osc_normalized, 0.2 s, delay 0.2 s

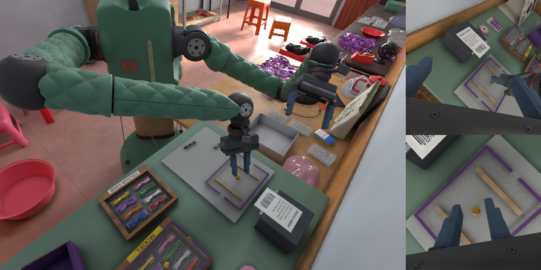R 670 330 69, 48 7 -87, 15 -99 1, 32. L 616 520 234, 75 -40 -53, -32 -92 24, 110. Camera 1037 120 655, -67 14 -73, 15 99 6

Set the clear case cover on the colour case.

[0.006, -0.001, -0.082, 0.000, 0.000, 0.000, 0.42, 0.000, 0.000, 0.000, 0.000, 0.000, 0.000, -1.00]
